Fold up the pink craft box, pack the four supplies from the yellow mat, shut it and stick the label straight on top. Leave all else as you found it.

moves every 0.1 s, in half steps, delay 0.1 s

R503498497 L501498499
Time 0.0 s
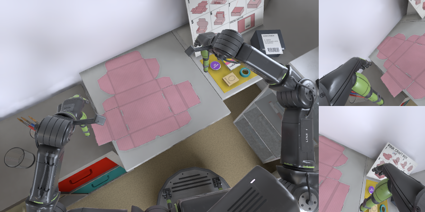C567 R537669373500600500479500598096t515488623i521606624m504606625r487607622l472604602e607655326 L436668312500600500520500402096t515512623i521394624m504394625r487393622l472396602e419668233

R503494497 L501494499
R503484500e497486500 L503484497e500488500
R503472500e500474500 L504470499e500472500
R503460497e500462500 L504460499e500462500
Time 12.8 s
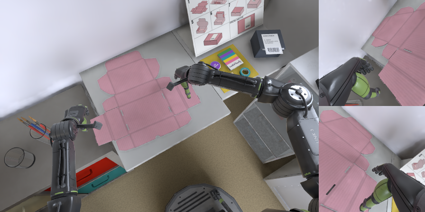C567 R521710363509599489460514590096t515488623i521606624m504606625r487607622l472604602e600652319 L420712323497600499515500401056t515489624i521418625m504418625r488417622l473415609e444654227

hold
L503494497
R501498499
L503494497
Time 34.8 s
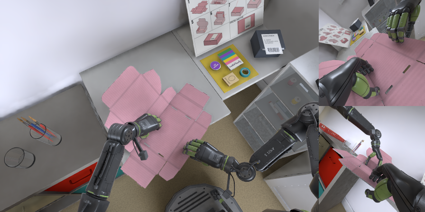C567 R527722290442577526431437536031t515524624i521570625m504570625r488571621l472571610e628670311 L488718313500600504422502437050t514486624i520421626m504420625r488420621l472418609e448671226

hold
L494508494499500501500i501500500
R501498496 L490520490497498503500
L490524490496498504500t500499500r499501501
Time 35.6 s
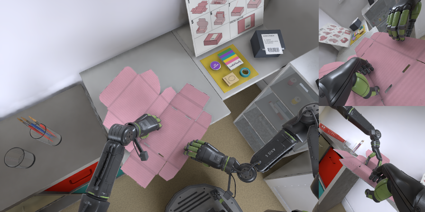C567 R527722290442577526431437536030t515524624i521569625m504570625r488570621l472571610e628670311 L488718313499600504422502437050t515484624i521419625m504420625r488418622l472418609e448671226

Lt501502500
Li501504500r499504500
R496498501
Lt501502501
R496500499 Lt501502501i500505500
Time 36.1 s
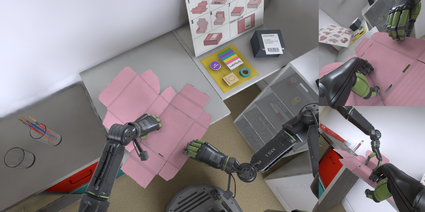C567 R527722290442577526432437536030t515524624i521569625m504570625r488570621l472571610e628670311 L488718313499600504422502437050t515485624i521419625m504420625r488419622l472418609e448671226

Lr499504499
Lt501503501r499505499
L490518490
L494504489i500506501
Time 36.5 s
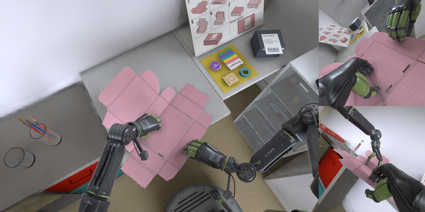C567 R527722290442577526432437536030t515524624i521569625m504570625r488570621l472571610e628670311 L488718313498600504422501437050t515485625i521419625m504420625r487421621l472418609e448671226

R499498499 L498488487
L504474487499496501500t500501500r500501500
L513466490500490500500t500499499i501500500r501498501
L524474487500476500500i500497499r501497501
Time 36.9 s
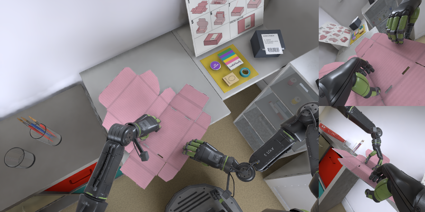C567 R526722290442577526431437536030t515524624i521569625m504570625r488570621l472571610e628670311 L488714311498600502425500434049t516487625i521425626m504420625r487423621l472418609e447669225

L532486484501462501500i500496499
L536498482501458501500t499499500r500498500
L532508484500462500500
L518518490500476500500e501506499
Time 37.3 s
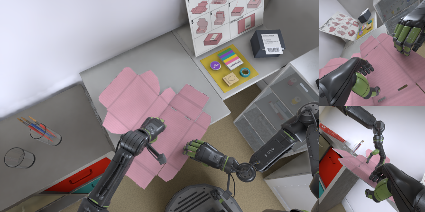C567 R527722290442577526431437536030t515524624i521569625m504570625r488570621l472571610e628670311 L495714308496600501447499415050t515486624i521421625m504420625r488420622l472418609e445670222

L507526496
L501524499500498500500
L501520499
L500518497
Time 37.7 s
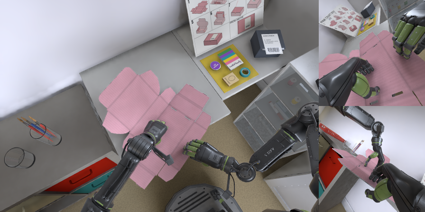C567 R527722290442577526431437536030t515524624i521569625m504570625r488570621l472571610e628670311 L496718308497600502450500413049t515485624i521422625m504421625r488420622l472418609e446672222

L499522496
L497522494497500500500i500498501
Li500497501m501500500
Lt501500500
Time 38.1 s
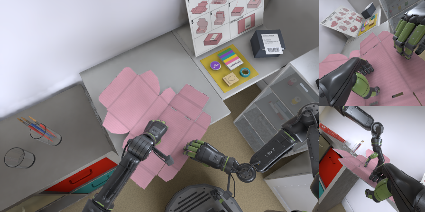C567 R527722290442577526431437536030t515524624i521569625m504570625r488570621l472571610e628670311 L497718308497600502451501413049t514486624i521423625m504421625r488420622l472418609e446672222

Li500496501
R503498497
R511492491 Li500495501
R518482487t500491500i500509500m500508500r500509500l500509500 L497516494
R514472491t500480500i500521500m500519500r500516501l500517500 L499492496
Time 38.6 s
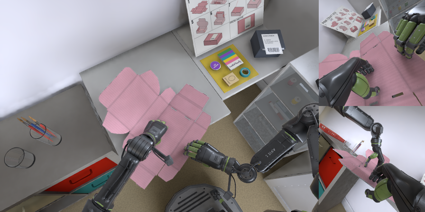C567 R528721288442577526431437536030t515524624i521569625m504570625r488570621l472572610e630670311 L497718308498600503450501413049t515486624i521423625m505421625r488420622l472418609e446672221

R506464497t500469500i500531500m500525501r500525501l499524496 L494468494496496499500t501495500i500503501m499508500r500505500l500505500
R500458497t500472499i500528499m500529500r500527501l501520494e502476507 L487452490498488490500t500495500i500509500m499510500
R497458497499502499500t500482498r500521499l500515493 L478454479498478482500t500495500i500511500m500505500r500505500l500505500
R489468497497506497500 L467466468497466469500t499496500m500504500r500506500l500505500
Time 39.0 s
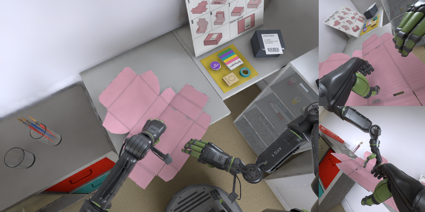C567 R530714288442577526431437536087t515495625i521600626m504595626r488595623l472593608e631667311 L495713307501600501454501411042t516482624i521424626m504427625r488423622l473421609e444670220

R482480499497510494500t500497499l499507497 L457476464496456460500t500496500r500506500l500505500
R475490500496514493500l499505497 L453478463495454459500l500504500
R469496501494516492500r500501500 L454478461495454459500t500499500i500502500
R469498501493516490500l500502499 L455478460496454458500t501490498i500506498m500503499l500501500
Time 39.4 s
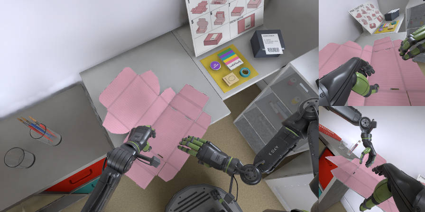C567 R526709288447580528432440543096t515488623i521606624m504606626r488606622l472603603e625666313 L487707300527596502484507402033t515478624i521430626m504431625r488430622l473427609e439671206

R472498501491516492500e436508508 L455478460496454458500t500498500i500500499m501500500
R473498502494516492500 L457480461495454459500i500498500m500499500
R470498502494516492500 L457482464495454459500e490482427
R470498502493518490500 L454484470495454459500
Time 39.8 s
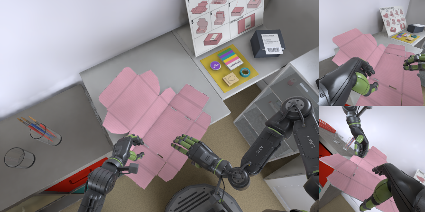C567 R520710289456585529434448554096t515488623i521606624m504606626r488607622l472605602e611669315 L478702292553584514521503402027t515474624i521432625m504431625r488430622l473428609e436670188

R472498503493518490500 L452488481495454459500
R472498503493516493500 L448496497495454459500
R472498503493516493500 L445502511495454459500
R472498503494516492500 L442506519495454459500
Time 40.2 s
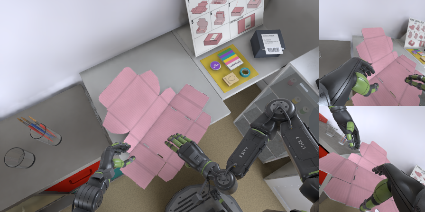C567 R512710289467590529439457567096t515488623i521606624m504606626r488607622l472605602e596671314 L466699289570562536555485418030t515475624i521430625m504430625r488431622l473428609e435667175

R472498503494516492500e448500491 L444506524495454459500
R470496502491516492500 L444506524496454460500
R470496502491516492500 L444508524496454460500
R473498502494516492500 L445506525496454460500
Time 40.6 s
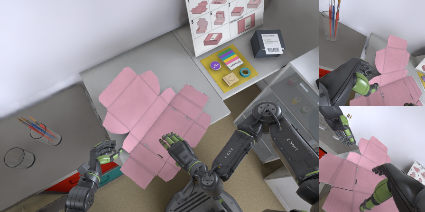C567 R506710290476593527445464575096t515488623i521606624m504606626r488607622l472605602e588672312 L454700294570543556571465438030t515475624i521430625m504430625r488431622l473428609e436669175

R475498503494514492500 L455504526495458465500
R480498503496512493500 L481502531497472475500
R486498503497510497500 L503500531498484487500
R494498500499504499500 L509496520
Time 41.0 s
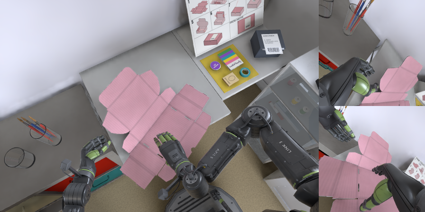C567 R500710291486596525452472583096t515488623i521606624m504606626r488607622l472605602e578673308 L444701302560527575573444462030t515475624i521430625m504430625r488431622l473428609e438675180

L506496506500498500500
hold
hold
hold
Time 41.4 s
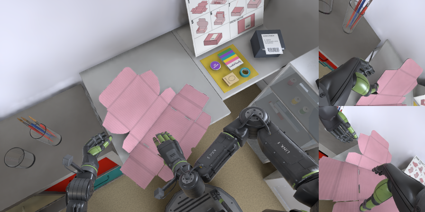C567 R500710291486596524452472583096t515488623i521606624m504606626r488607622l472605602e577673308 L445701303559527576574443463030t515475624i521430625m504430625r488431622l473428609e438675181

hold
R504496501
R506496500
hold
hold
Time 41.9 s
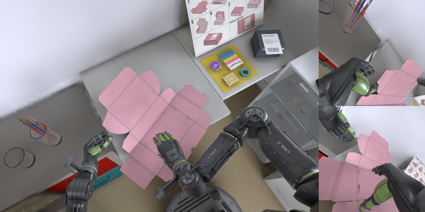C567 R500710291486596524452472583096t515488623i521606624m504606626r488607622l472605602e578673308 L445701303559527576574443463030t515475624i521430625m504430625r488431622l473428609e438675181

L513496515
L523494531
L529494536
L528496535t500496500i500505500m500505500r500506500l500505500e505510535
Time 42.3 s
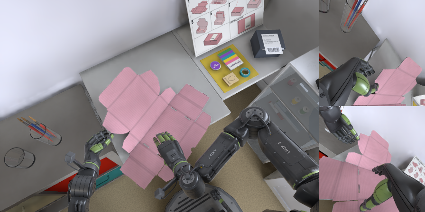C567 R500710291486596524452472583096t515488623i521606624m504606626r488607622l472605602e578673308 L447701308559527576573443463030t515475624i521430625m504430625r488431622l473428609e439678186

R503498500 L523496531501500501500
L519494524t500496500i500505500m500505500r500506500l500505500
L513494512t500496500i500506500m500505500r500506500l500505500
Lt500496500i500505500m500505500r500506500l500505500
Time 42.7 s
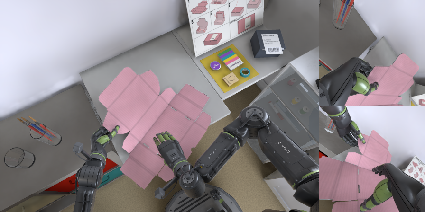C567 R500710291486596524452472583096t515488623i521606624m504606626r488607622l472605602e578673308 L451700314559527576574443463022t515472624i521435625m504435625r488436622l473432609e440679191

L501498499i500506500m500505500r500506500l500505500
Lt500496500i500506500m500505500r500506500l500505500
Lt499496500i500506500m500505500r500506500l500505500
Lt499496500i500506500m500505500r500506500l500505500
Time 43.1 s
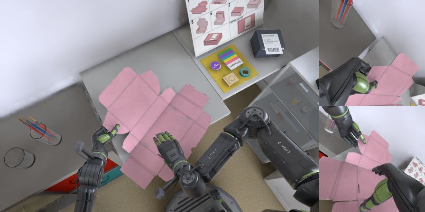C567 R500710291486596524452472583096t515488623i521606624m504606626r488607622l472605602e578673308 L452700314559527576574444463010t516467624i521443626m504442625r487444622l473439609e440679192

Lt500496500i500506500m500505500l500505500
Lt500495500m500505500l500505500
Lt500499500i500503499m500501500r500503499l500506500
L503498500500502500500t501490497i499507497m500501499r500503499l500506500
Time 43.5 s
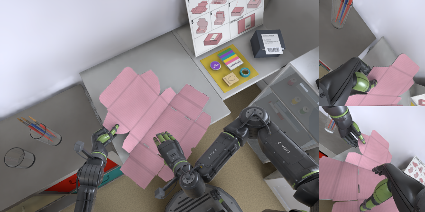C567 R500710291486596524452472583096t515488623i521606624m504606626r488607622l472605602e578673308 L452700314559527576574444463002t515464625i521447626m504448625r488449622l473445609e440679192

Lt502481492i499511495m500503497
L503498503500502500500t503472488i499512494m501505497
L503498514500506500500i499511494
L503498523500510500500t502473488i499514494m500504499r500501500
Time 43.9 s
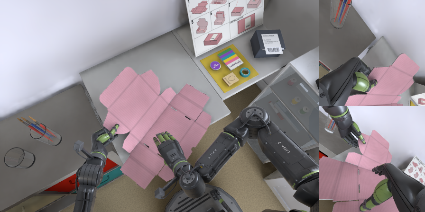C567 R500710291486596524452472583096t515488623i521606624m504606626r488607622l472605602e578673308 L452700314560526575573443462000t515464624i521450625m504450623r487452621l473450609e440679192

L503498528500512500500t502474489m500503499
L503498528500512503500t502477490i499517493m500505498
L503496528500510503500r501503499
L503498525500510500500
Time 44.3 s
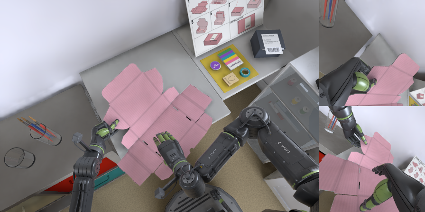C567 R500710291486596524452472583096t515488623i521606624m504606626r488607622l472605602e578673308 L452700320567526570569443456000t516461624i523448626m504450624r487452621l473451609e440678199

L502498527500512500500
L502498527500512503500
L503496528501512501500
L503498528500512500500t498475489
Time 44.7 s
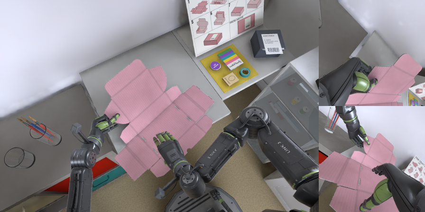C567 R500710291486596524452472583096t515488623i521606624m504606626r488607622l472605602e578673308 L452700326573527564565443450000t518462624i527449626m504451623r488453621l473451609e442678206

L503496528501512501500i492517492
L503496528501510501500
L502498527499510501500
L502498527499512501500i497516493r500503498
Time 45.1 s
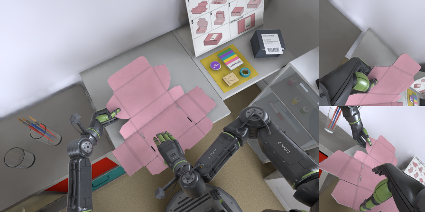C567 R500710291486596524452472583096t515488623i521606624m504606626r488607622l472605602e577673308 L453700333579526556559443443000t516462624i521449626m504451624r488453621l473451609e446677217

L503496528501512501500
L505496527501512501500
L502496527499512501500i492517492m500504498
L503498525499510501500
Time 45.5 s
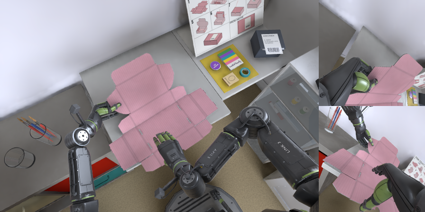C567 R500710291486596524452472583096t515488623i521606624m504606626r488607622l472605602e577673308 L453700338584526547553443437000t518463624i528450626m504451623r487453621l473451609e451674228

L505496515501506501500
Li498516493m501505497r501503499
hold
hold
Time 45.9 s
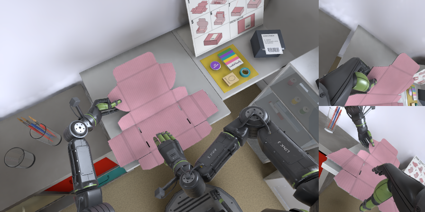C567 R500710291486596524452472583096t515488623i521606624m504606626r488607622l472605602e577673308 L454700341586526544551443435000t515462624i520448626m504451624r487453621l473451609e453673232

hold
Lt499476490i496517492
R501508501
R503526503e506504500
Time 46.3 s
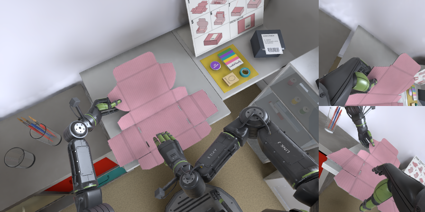C567 R500711291486596524452472583096t515488623i521606624m504606626r488607622l472605602e578673308 L454700341586526544551443435000t516462624i523449626m504451623r488453621l473451609e453673232

R503538503
R501542504
R500540503500498500500
R501532504
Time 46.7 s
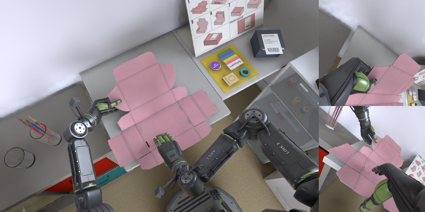C567 R500719292487596524452472583096t515488623i521606624m504606626r488607622l472605602e579676307 L454700341586526544551443435000t516462624i522449626m504451623r488453621l473451609e453673232

R503528500
R503522500 L506496494504498499500
R501516499 L510490490513494498500
R503516500 L514484483523492497500m500506496r501504498e482534449
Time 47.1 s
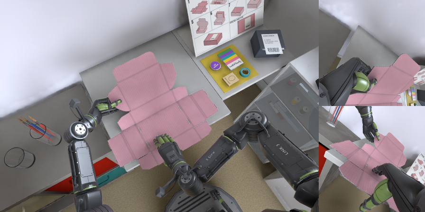C567 R500724292486596525452471583096t515488623i521606624m504607625r488607622l472605602e580678306 L454699341585525546552445434000t516462624i522449626m504451623r488453621l473451609e453674231

R503514500 L518480478526496502500
Rm501497501 L518478476521506510500
L519478477517514517500
Rm501496502 L521478476515520522500
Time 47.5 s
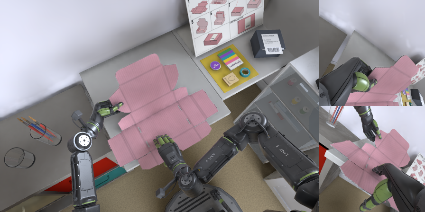C567 R500724292485595527452469582096t515488623i521607624m503609624r488607622l472605602e580679306 L457694335585522549553462425000t516462624i522449626m503451623r488453621l473451609e449680220

L521480473515522525500
Rm501495502 L521482473516520527500
Rm502495502 L522484471516520527500
Rm502494502 L522486468516520527500t498476490i497516493m501507496
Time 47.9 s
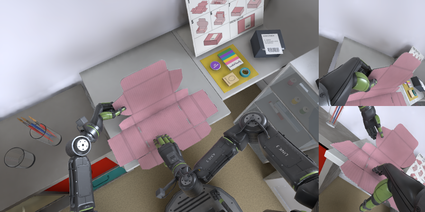C567 R500724292485595527452469582096t515488623i521607624m503609624r488607622l472605602e580679306 L460691330586532540548479415000t516462624i522450626m503451623r487453622l473451609e447680216

Ri501498501m502494503 L522488468516520527500
Rm502493503 L523492467516520527500
L523496467519518527500t499475489i498514493m502508495r501506497
Rm501493502 L525498466520518525500
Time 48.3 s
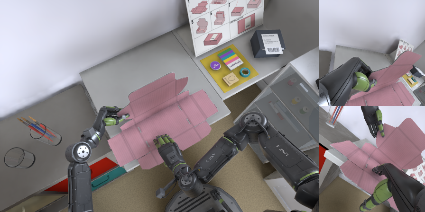C567 R500724292485595527452469582096t515488623i522606624m504608625r488607622l472605602e580679306 L465689321583545533536503407000t515463624i521451625m503451623r487452622l473451609e446682209

Rm501492502 L525500466520518525500i498513494
Ri500499500 L525502466522516526500m501506496r502506497
L523506464524516524500i499512495
Ri499499500m501492502 L523510461526516522500i502509497m500506497
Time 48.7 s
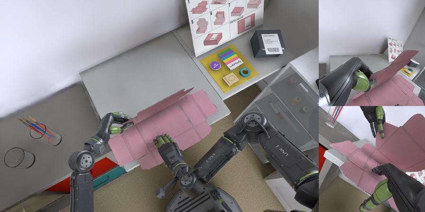C567 R500724292485595527452469582096t515488623i522606624m504608625r488607622l472605602e580679306 L470689315578554532524522406000t513463624i517451625m505451623r487453622l473451609e445685204

L523514464524512521500
Rm501491502 L521514467524508518500i501511496e506520462
L521516470523506517500
Rm502491502 L518518473523504517500t501474490i500512495m501507496
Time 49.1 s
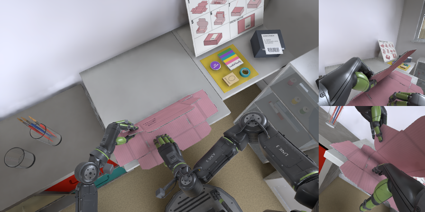C567 R500724292485595527452469582096t515488623i521606624m504608625r488607622l472605602e580679306 L474692307572558538513543411000t514464624i521451625m504451623r488452622l473451609e447690196

L518518476524502515500
Rm502491502 L518518476523500514500
Ri500499500 L517520477523500514500t501473489i497512495
Rm502490502 L518520478523502514500
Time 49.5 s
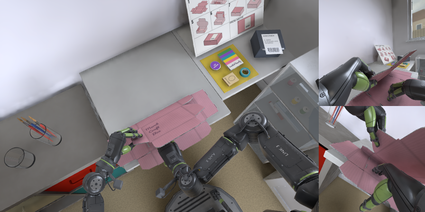C567 R500724292485595527452469582096t515488623i521605624m504607625r488607622l472605602e580679306 L477697302565558550506562422000t515464625i524452625m505451623r488452622l473451609e454699186

Ri500499500 L518522478523502514500
R504514499i500498500 L518522478523502514500i495513494m500505497
Ri500500501 L517518483517502511500
Ri500501500 Li496512494r501507496
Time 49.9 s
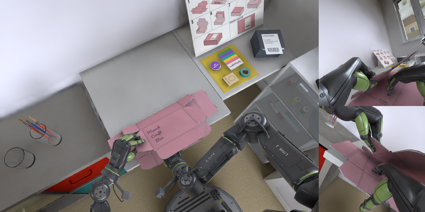C567 R500724292484595527453469582096t515488623i521604624m504607625r488607622l472605602e580679306 L478701298559555559499574433000t514464625i521452625m504451623r488452622l473451609e460705183

L507506496t503473489i501508497m501507496
Li502507498r502508496
Rm501490503
Li500511495
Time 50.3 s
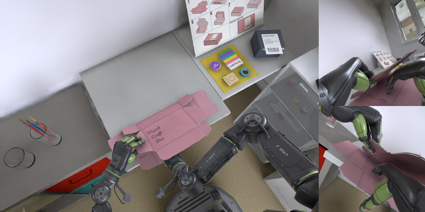C567 R500724292484595527453469582096t515488623i521605624m504607625r488607622l472605602e580679306 L479702298559554561498576435000t513463625i520450625m505450624r487451622l473451609e463706182

hold
hold
L507502498
hold
Lt503474488i498510495m499506496r501507496
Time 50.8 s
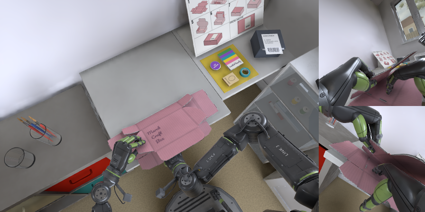C567 R500724292484595528453468582096t515488623i521605624m504607625r488607622l472605602e580679306 L479702298559554561498575434000t514464625i522451625m505451623r488451622l473451609e463706182

Rm502489502
hold
Lt504473489i499509496m501507496r502507496
hold
